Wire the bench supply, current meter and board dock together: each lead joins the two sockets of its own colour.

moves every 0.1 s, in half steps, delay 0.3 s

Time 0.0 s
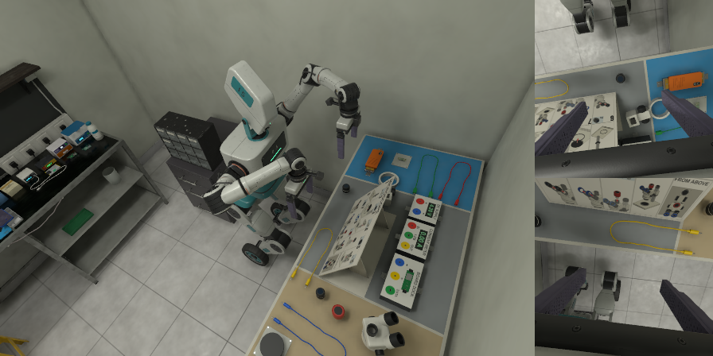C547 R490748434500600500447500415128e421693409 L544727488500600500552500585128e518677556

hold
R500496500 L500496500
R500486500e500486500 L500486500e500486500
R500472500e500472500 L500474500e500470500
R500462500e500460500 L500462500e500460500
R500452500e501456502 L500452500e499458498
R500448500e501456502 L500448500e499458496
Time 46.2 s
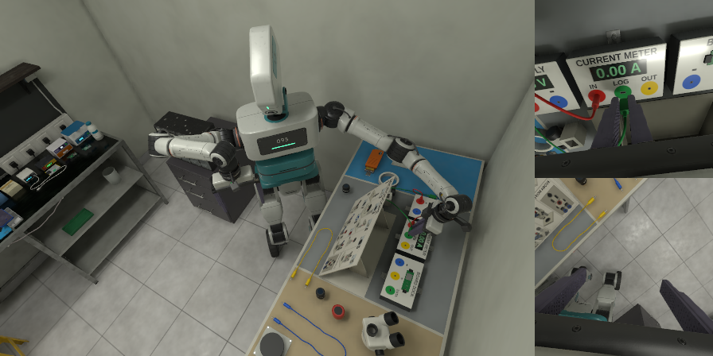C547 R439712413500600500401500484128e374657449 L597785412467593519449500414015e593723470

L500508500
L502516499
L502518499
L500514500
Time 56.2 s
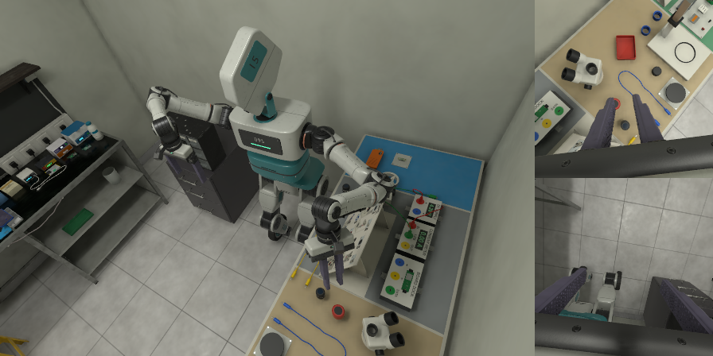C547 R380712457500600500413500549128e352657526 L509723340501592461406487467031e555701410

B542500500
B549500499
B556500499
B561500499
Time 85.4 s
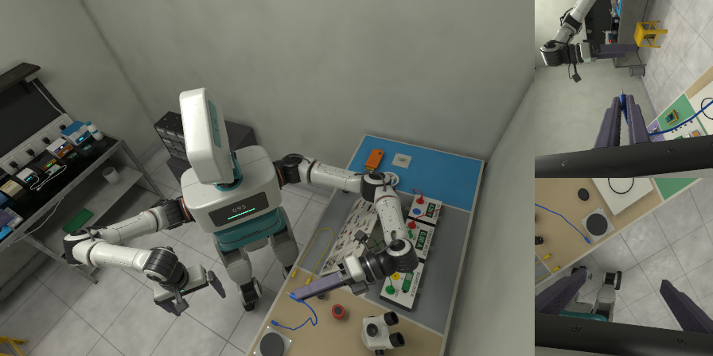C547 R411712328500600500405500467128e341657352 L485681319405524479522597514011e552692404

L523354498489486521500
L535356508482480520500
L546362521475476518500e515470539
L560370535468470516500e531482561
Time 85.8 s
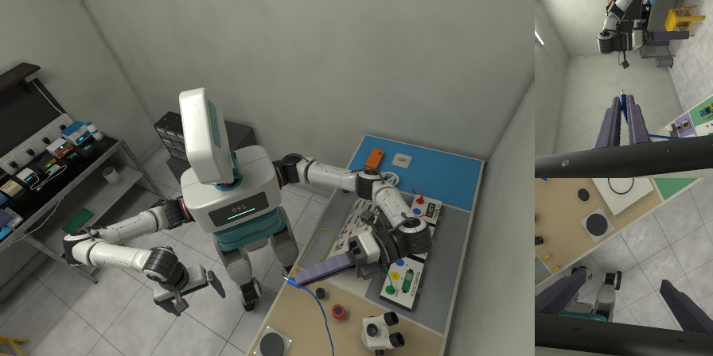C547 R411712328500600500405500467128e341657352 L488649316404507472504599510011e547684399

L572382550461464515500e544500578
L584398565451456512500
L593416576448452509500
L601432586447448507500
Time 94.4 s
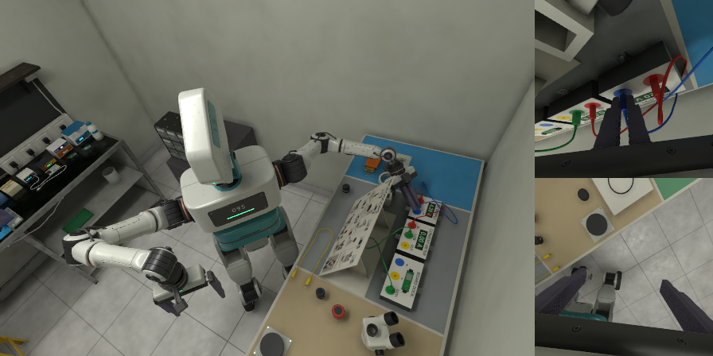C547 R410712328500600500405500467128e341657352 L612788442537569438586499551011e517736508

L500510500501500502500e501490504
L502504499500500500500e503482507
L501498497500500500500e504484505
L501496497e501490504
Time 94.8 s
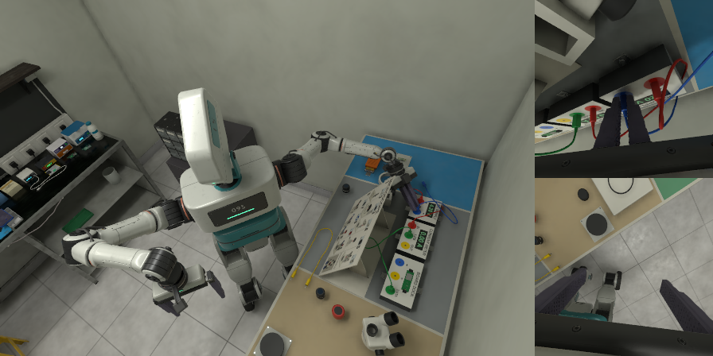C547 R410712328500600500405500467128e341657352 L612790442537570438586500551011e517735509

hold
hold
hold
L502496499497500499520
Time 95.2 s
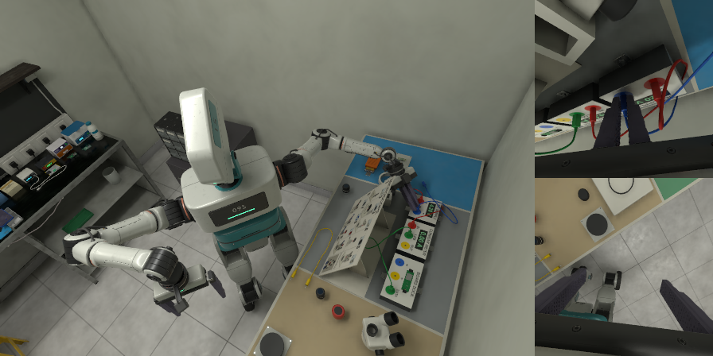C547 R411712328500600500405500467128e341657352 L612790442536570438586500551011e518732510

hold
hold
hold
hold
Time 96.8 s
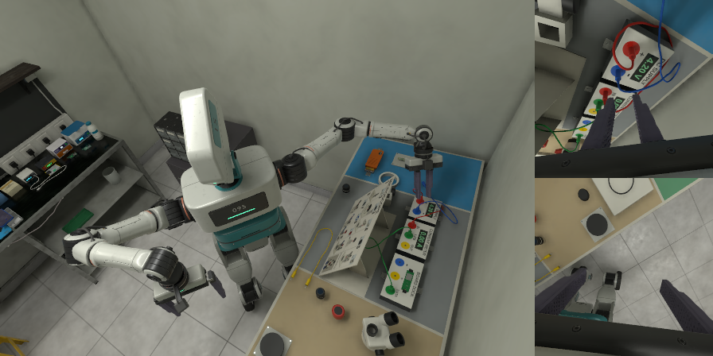C547 R411712328500600500405500467128e341657352 L616768442498587450600503502031e543711498

L549588601574524487500e533482456
L536598578570516506500e558488416
L525584557554510508500e553498414
L516562537532506505500e534506436
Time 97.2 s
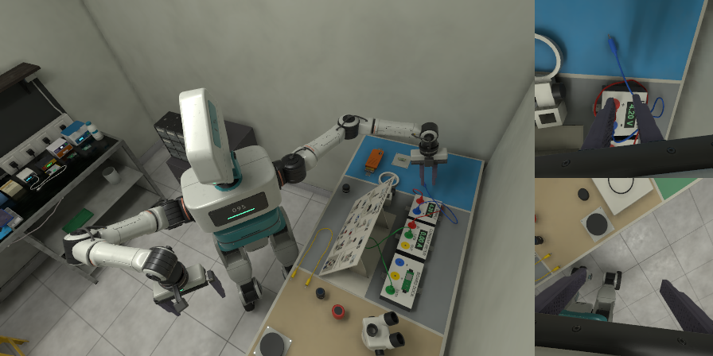C547 R411712328500600500405500467128e341658352 L628776466514598490594483471031e546706495

L508534521513502501500
L503512507
L501502502502498499500
hold
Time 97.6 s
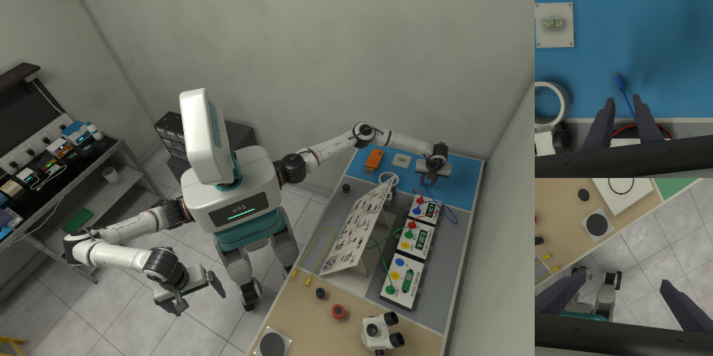C547 R411712328500600500405500467128e341657352 L633792476509597521592500461031e556705479

L500500500500500500500
L500500500
L500500500500500500505
L501504504504500499500
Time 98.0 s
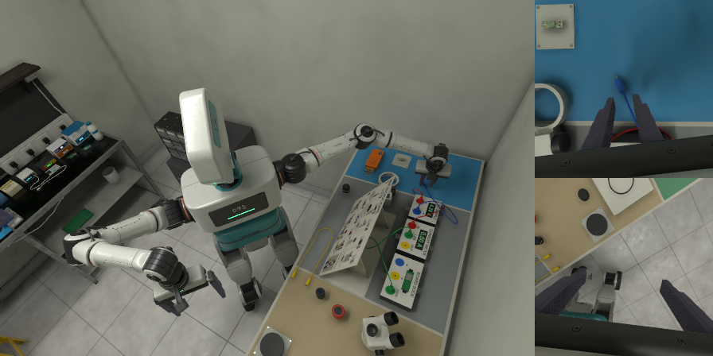C547 R411712328500600500405500467128e341657352 L633793477509597523592500462031e557705478

L504508511507500497500
L504512518512502493500
L506516521518502491500
L506522521518500491500
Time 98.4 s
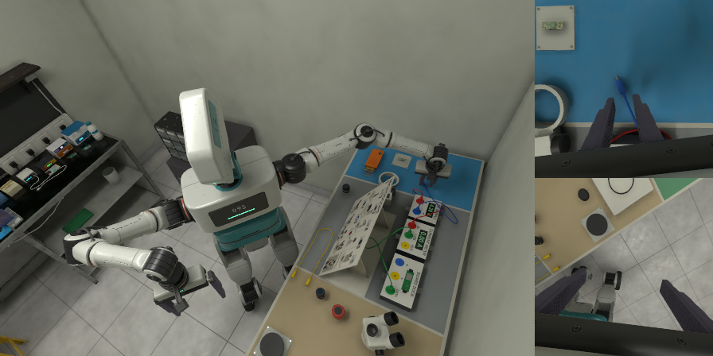C547 R411712328500600500405500467128e341657352 L633793478510597524592500461031e557705478

L508528521517500494500
L506528517511500496500
L504524509
L502514506
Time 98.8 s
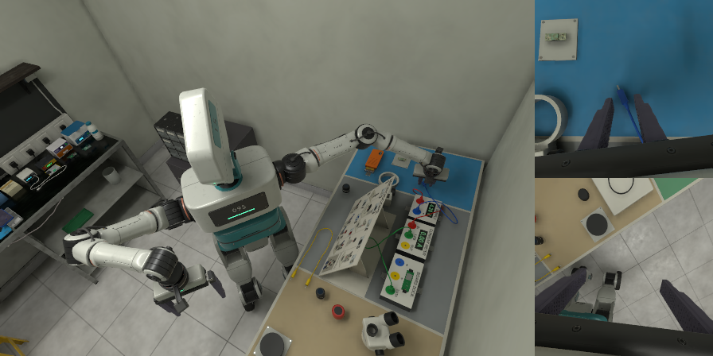C547 R411712328500600500405500467128e341657352 L634797481515593534592500461036e558705477

L501504502
hold
L500500500500500500464
hold
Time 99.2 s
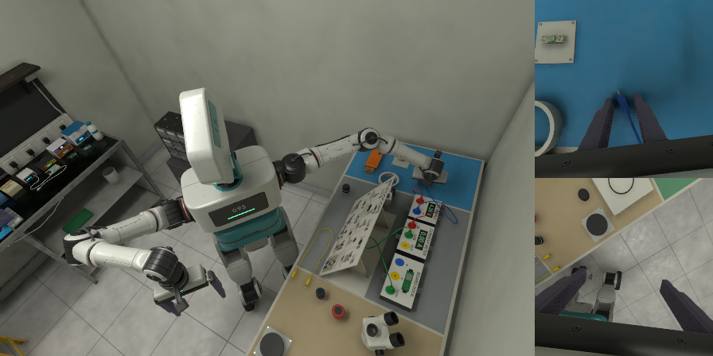C547 R411712328500600500405500467128e341657352 L636802484517591539592500461036e559706473

hold
hold
hold
hold
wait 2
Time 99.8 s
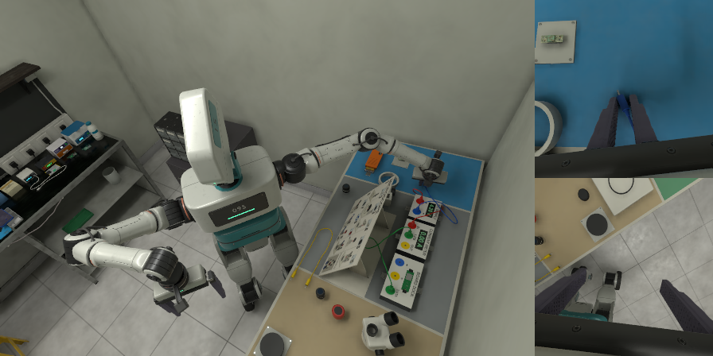C547 R411712328500600500405500467128e341657352 L635802484517591539592500461011e559706473

L500482500
L501464504498502501500
L505446519496506501500
L506440538496512501500
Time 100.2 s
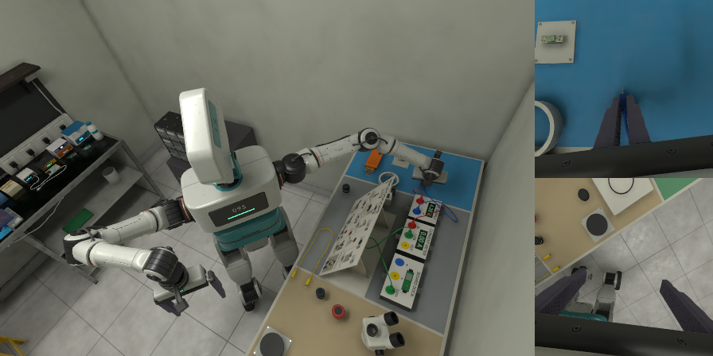C547 R411712328500600500405500467128e341657352 L635801484517591539592500461011e559706473

L497466565494522502500e465494566
L489500585494532502500e458500571
Re500498500 L505518592498538501500e469510548
L525522583504538499500
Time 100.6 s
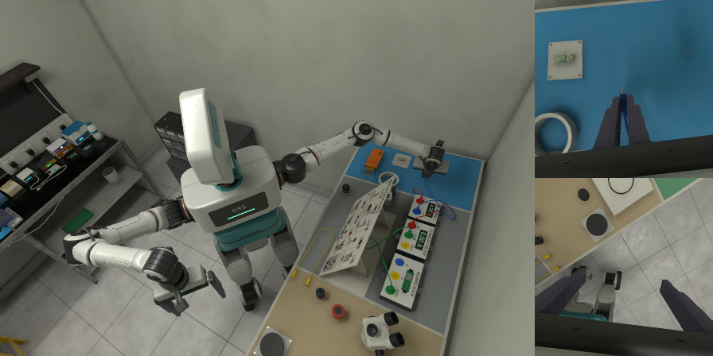C547 R411712328500600500405500467128e341657352 L636791488518592536590500456011e556704480

L526528541505532496500
L513532501506524493500
L501536485505514496500
L493534488502506499500
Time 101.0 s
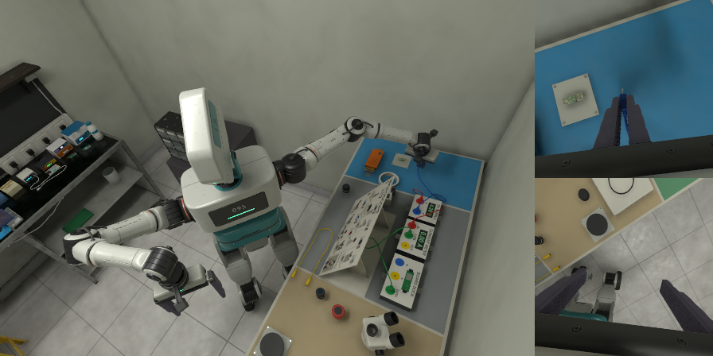C547 R411712328500600500405500467128e341657352 L638794508527592529574500433011e550706490

L495522491
L499506496500500500510
L500500500500500500505
L500500500
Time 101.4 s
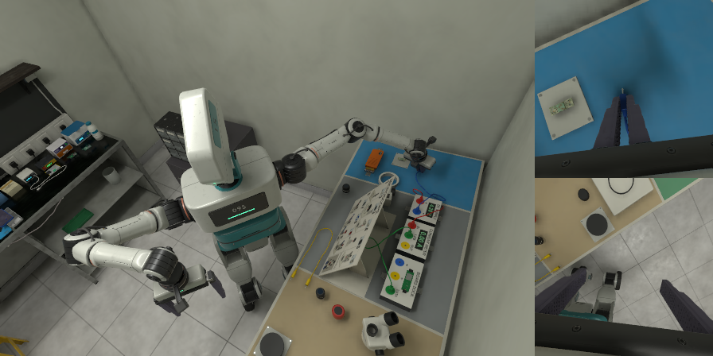C547 R411712328500600500405500467128e341657352 L639801506531590529567500426011e550707490

hold
hold
L501498502506500493500
L501494502513500484500
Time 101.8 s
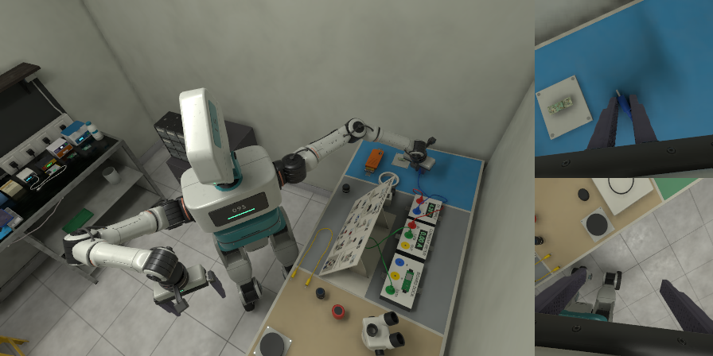C547 R411712328500600500405500467128e341657352 L638802506531590529567500426021e550707490

L498494501519500478500e492480512
L500496500524500474500
L503498501526500471500
L503500501524500474500
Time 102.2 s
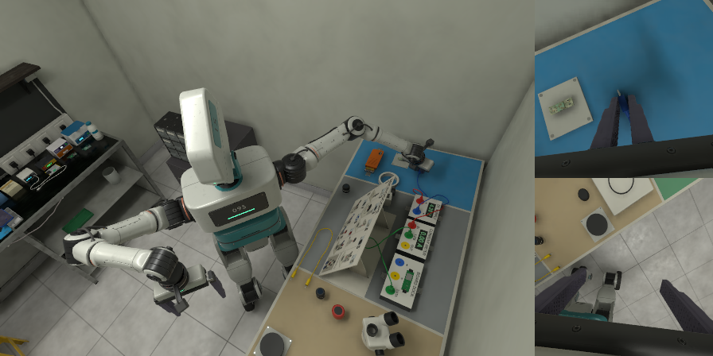C547 R411712328500600500405500467128e341657352 L638801506538586535567500426016e549705491

L503502501521498477500
L503504501516498481492e519504471
L501504502509500490484
L501502502
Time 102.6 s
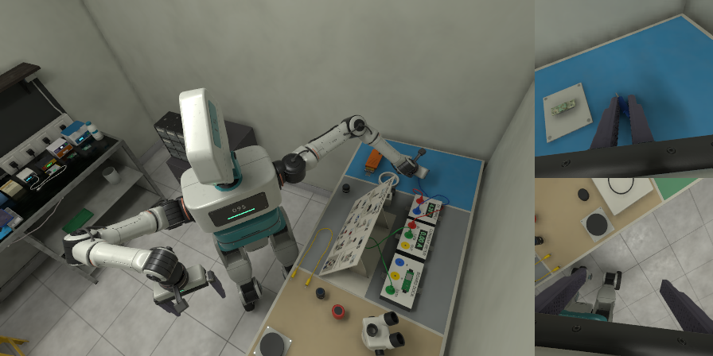C547 R411712328500600500405500467128e341657352 L639800506554568549567500426016e550702490

hold
hold
hold
hold
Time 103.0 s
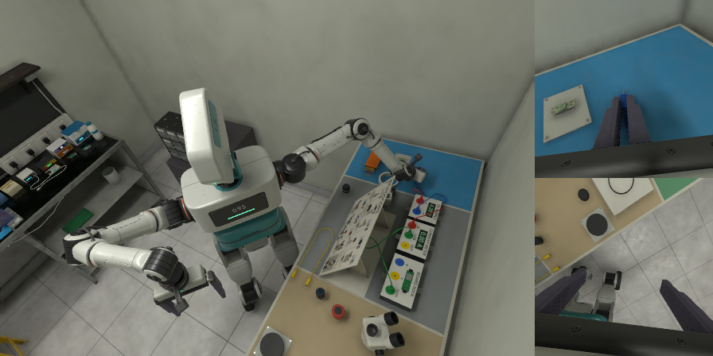C547 R411712328500600500405500467128e341657352 L639801506558562553567500426011e552703486

hold
L499480498500498500500
L499454496500494504500
L495426491500480517500
L493408481500466530500
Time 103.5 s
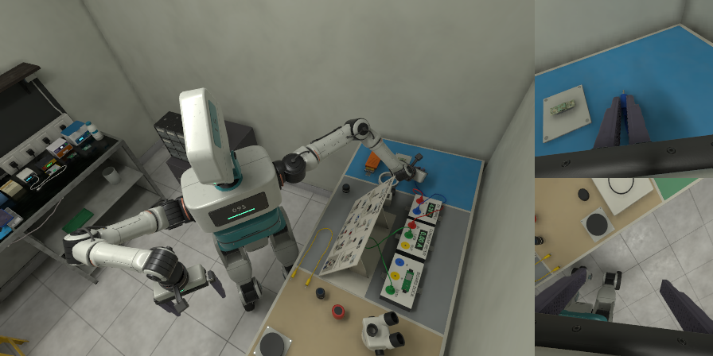C547 R411712328500600500405500467128e341657352 L639801506558562553567500426011e552703486

L490396463496454534500
L486390450486450526500
L482388441468458499500
L485386437453468471500e463498556
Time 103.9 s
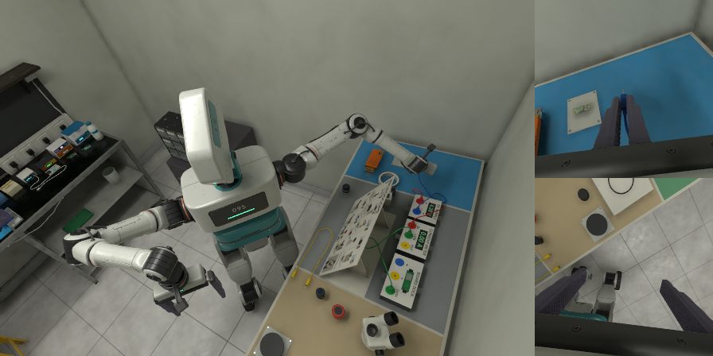C547 R411712328500600500405500467128e341657352 L638786504542568560576509436011e551700488

L484386435439476452500e436504590
L481398422429482452500e427520589
L470424398427492470500
L461452374427504489500
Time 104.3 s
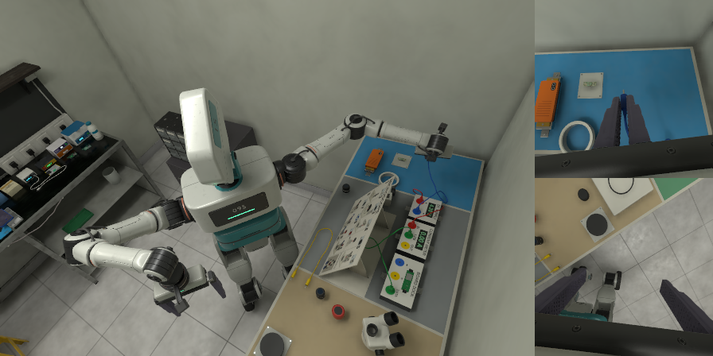C547 R411712328499600500405500467128e341657352 L635762491524582551592498460011e551700488

L454478359434514506500
L450498354440522516500e502540495
L448514355446530522500e508538488
L446524356451534523500e510536486
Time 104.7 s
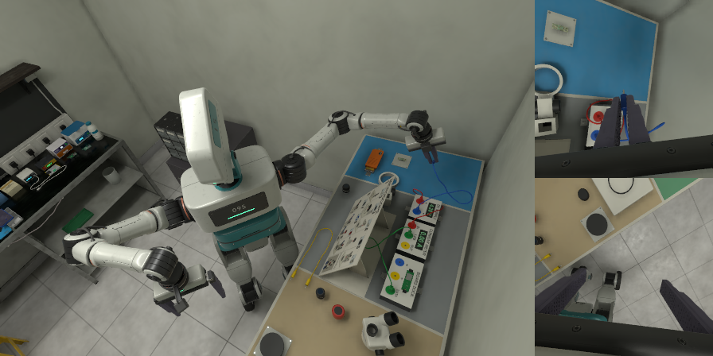C547 R411712328500600500405500467128e341657352 L629745470543590507589460478011e539705502

L443528359452538520500e511538483
L440528362453540518500e512538481
L432528370456546512500e508538482
L424530377459552509500e511540477
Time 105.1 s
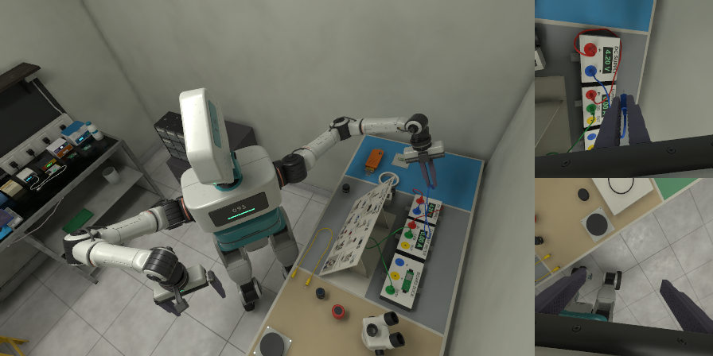C547 R411712328500600500405500467128e341657352 L616747436524588458590464474011e540713501

L411534388467562504500e519530470
L403540402479570501500e533510458
L415552416505566509500e561470430
L434564431532558516500
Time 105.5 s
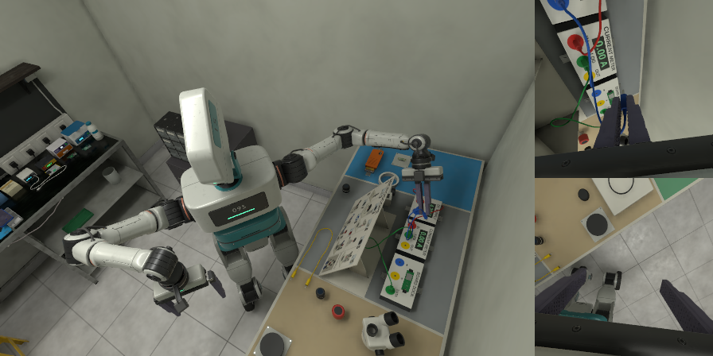C547 R411712328500600500405500467128e341657352 L603753412500573432582461458011e542721497

L454570445543548518500
L471570457544538515500
Re502500499 L482566468539528513500e543436341
L487560477527518509500e523482378
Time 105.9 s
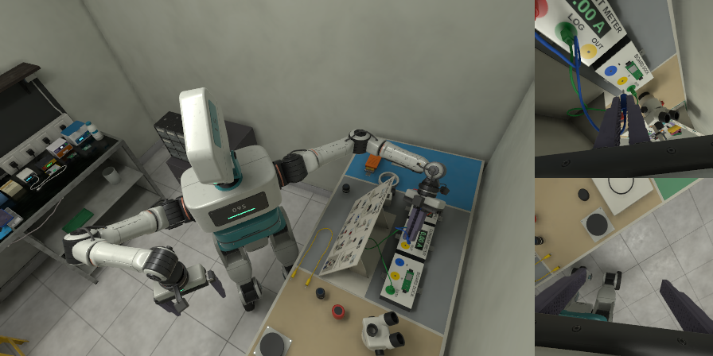C547 R411712328500600500405500467128e341657352 L584765391458574447553472420011e554715481

L490550485513510506500e509510426
L497526493505504502500
hold
hold
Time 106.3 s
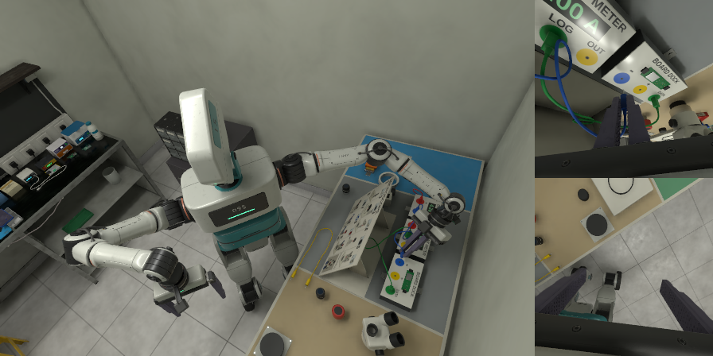C547 R411712328500600500405500467128e341657352 L580779385443579476537498407011e564702450

hold
L501510502
L501520502
L500520500
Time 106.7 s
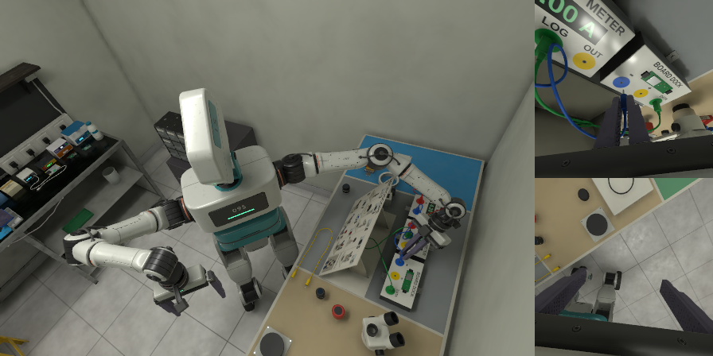C547 R411712328500600500405500467128e341657352 L580781385443579477536500407011e564703446

Re498500501 L502514499e499512498
L500510500
L501510502
L500510500
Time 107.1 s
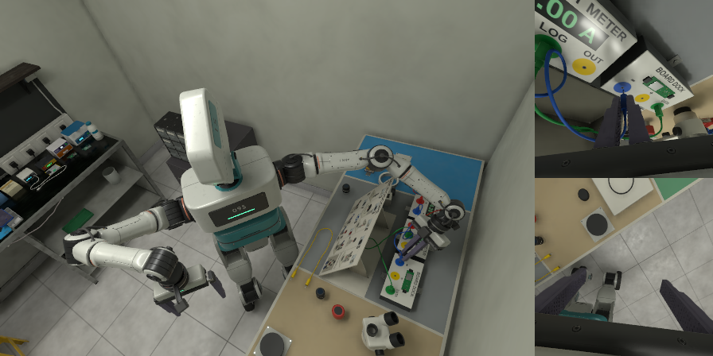C547 R411712328500600500405500467128e341657352 L580784385443579477536500407011e564704445

L503514501502500499500
L503518503
L504524505503500497500
L505528507504500494500
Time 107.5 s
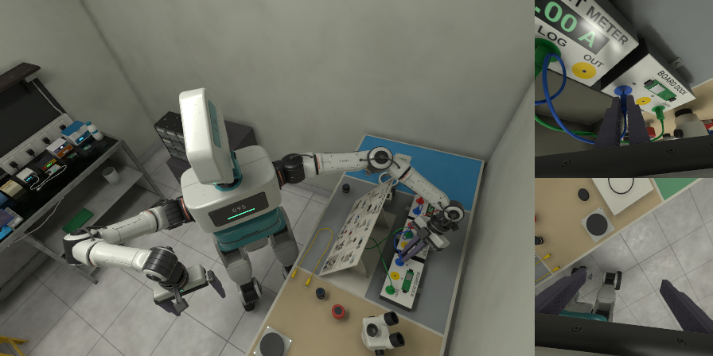C547 R411712328500600500405500467128e341657352 L580786385442579477536500407011e564706444

L508532510506500493500
L508530510
hold
L505516507503500497500
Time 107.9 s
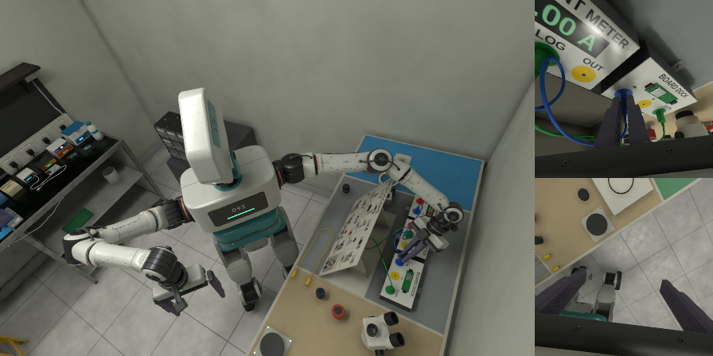C547 R410712328500600500405500467128e341657352 L580789385443579478536500407011e564706443

L503508501501500497500
L500502500500500500500
L499498498
hold
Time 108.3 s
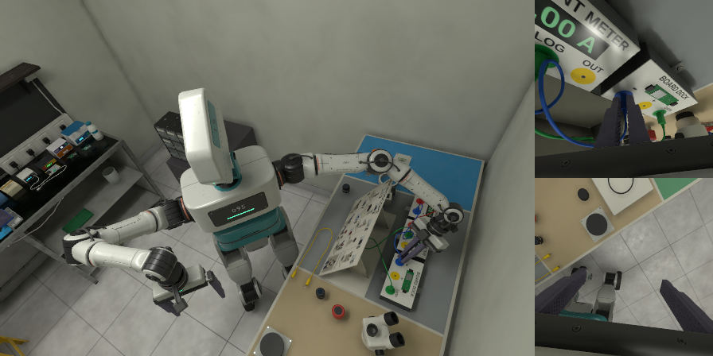C547 R411712328500600500405500467128e341657352 L580789385442578477536500407011e564707442

L499496498
hold
hold
L499496498498498501520
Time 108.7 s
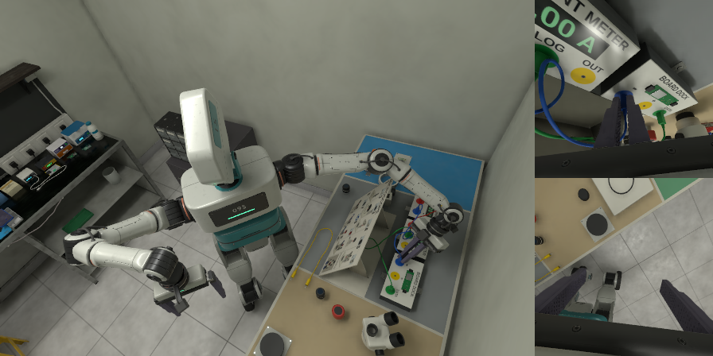C547 R411712328500600500405500467128e341657352 L580789385442579478536500407011e564707443

hold
L499496498498500501500
hold
L505494502
L517476504499502498500
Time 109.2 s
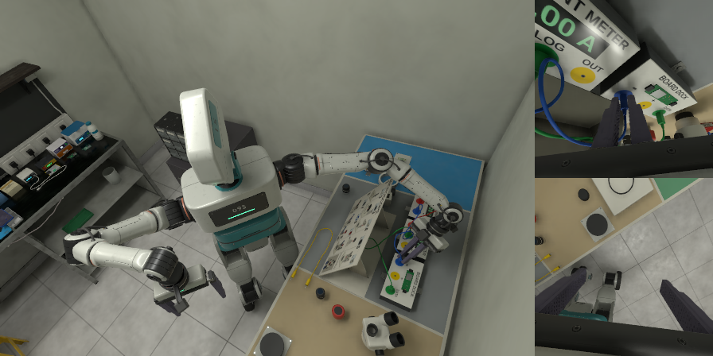C547 R411712328500600500405500467128e341657352 L580788385443579477537500407025e564706444

L524448502498508490500
L529424491500520477500
L515412473500538461500
L495414446500556449500
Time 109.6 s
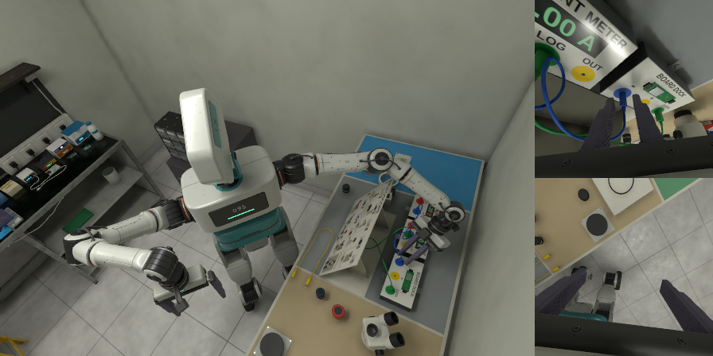C547 R411712328500600500405500467128e341657352 L581787385443579477536499407031e564706443

L469420428495568453500
L440428420489576470500e494458455
L415440421480578492500e492468456
L395450424466576513500e496484465
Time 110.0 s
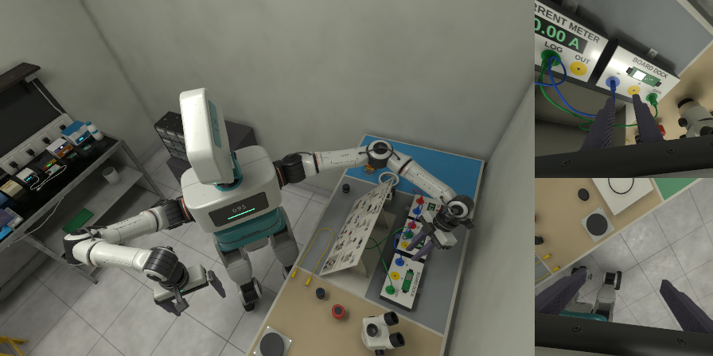C547 R411712328500600500405500467128e341657352 L584768379461592490509492401031e564698445

L380456432457574522500e498498484
L375456440452574520500e499502498
L372452450448574511500
L373450458446572503500
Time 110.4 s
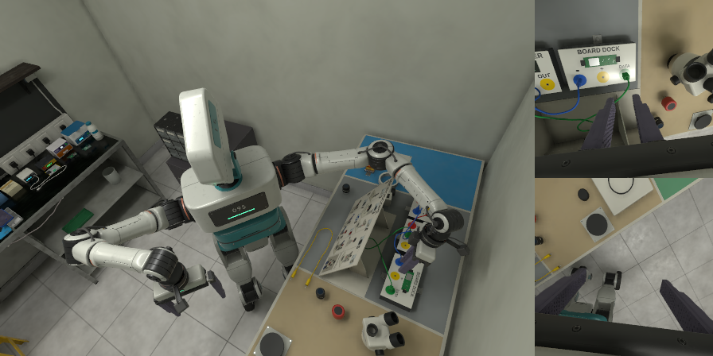C547 R411712328500600500405500467128e341657352 L570756364469595495459482411031e563691436

L373452462444572498500
L373452464441572492500
L374450466441570486500e497490493
L375448468442568483500e495484481
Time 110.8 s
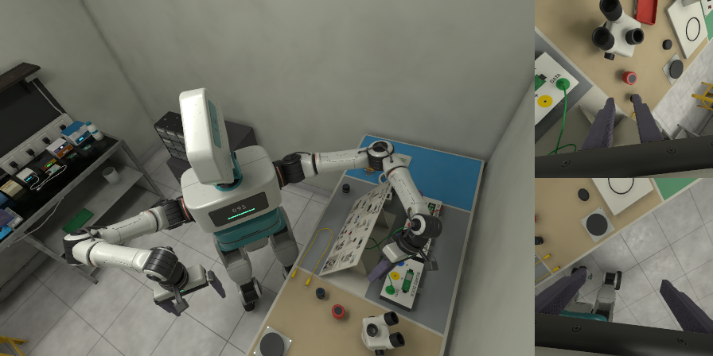C547 R411712328500600500405500467128e341657352 L540744351453587483420450466031e563691436

L381450472444566482500e493482475
L390458475451560482500
L411464478458548484500
L434472484468534489500
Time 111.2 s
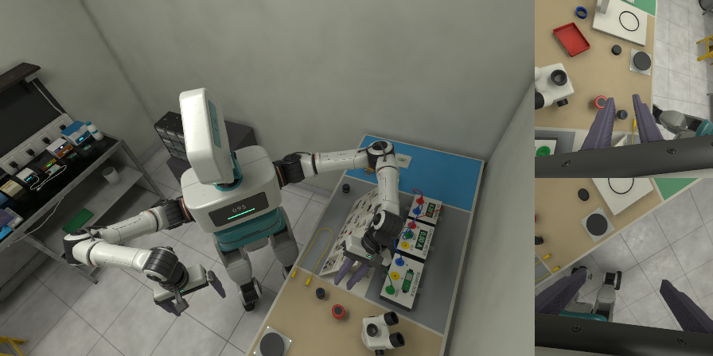C547 R411712328500600500405500467128e341657352 L513734343451583473414460532031e562689434

L462484491481520494500
L485494495493508498500
hold
L500500500
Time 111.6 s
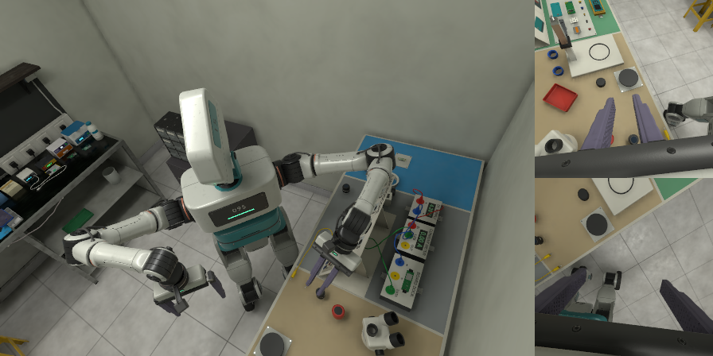C547 R411712328500600500405500467128e341657352 L493726339450580466430487571031e560686428

hold
B500500504
B500500515
B500500532
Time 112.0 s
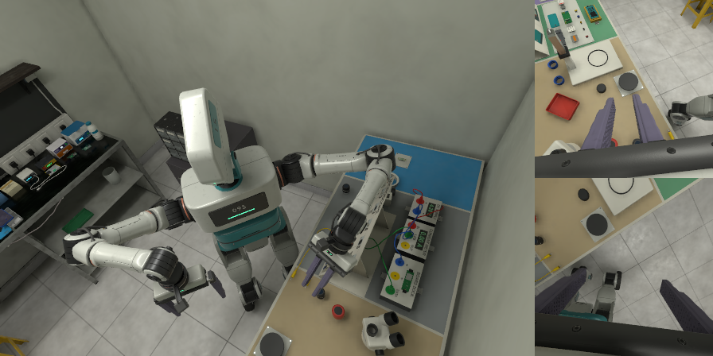C547 R411712328500600500405500467128e341657352 L491725338450579465433490574031e560686426

R503500501 L503500503 B500500547
B500500559
R503500501 L503500501 B500500566
R502500499 B500500568
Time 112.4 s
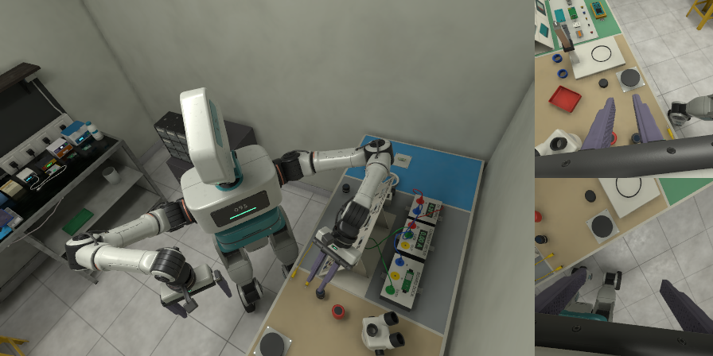C547 R418712327500600500408500461128e345657348 L497725342452579462428489569031e560686433

B500500565
B500500558
B500500548
B500500533
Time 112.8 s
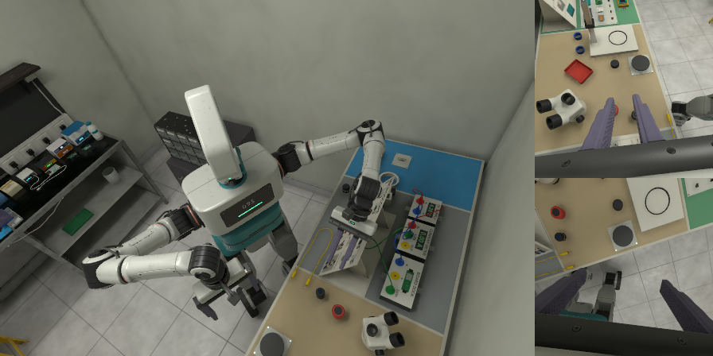C547 R440712328499600500417500444128e364657334 L515725359460579453416489553031e559686459

R497500499 B500500516
L497500497
hold
hold
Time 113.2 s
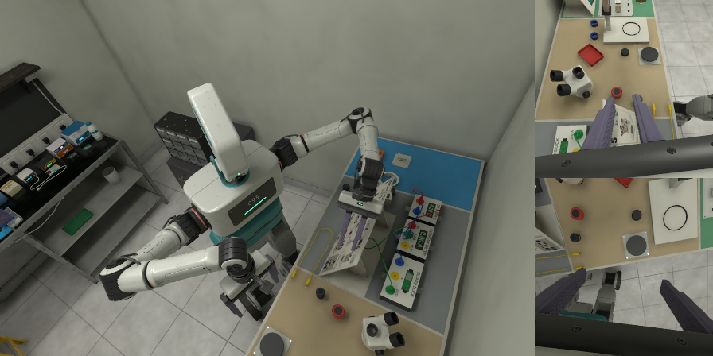C547 R454712331499600500425499434128e380657326 L524725371466579448410489542031e554686478

R500500500
hold
hold
L484510497
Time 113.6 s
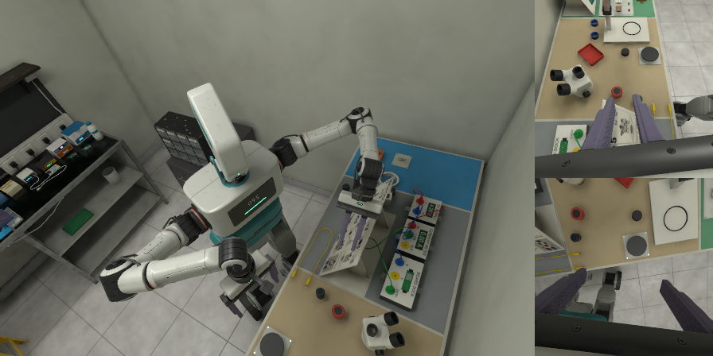C547 R454712330500600500425500434128e380657326 L524725371467579448410489542031e554686479

L464522494498502501500
L441536490496504501500
L422546486496504501500
L408556483494504500500
L398564485494504500500
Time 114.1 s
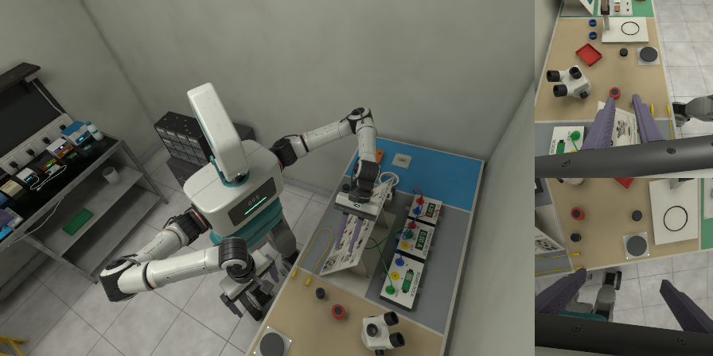C547 R454712330500600500425500434128e380657326 L520727370466579448410490543031e554686478

L398572489493506503500e502502454
L402578496493506503500
L408584506490506502500
L415590517490508502500
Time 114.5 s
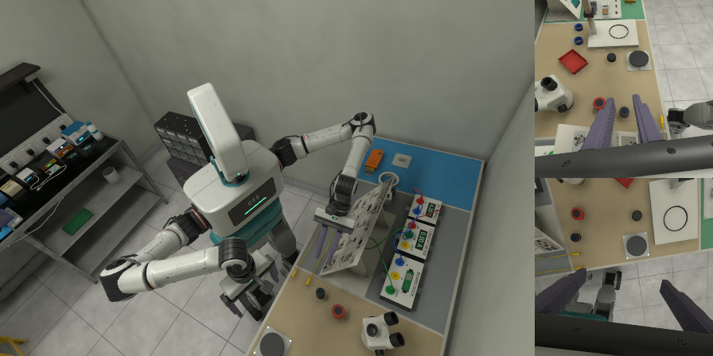C547 R454712330500600500425500434128e380657326 L504737367465577447411491545031e555687472

L428596529488510502500
L442598539486510503500
L464598552486508503500
L485596561485508501500
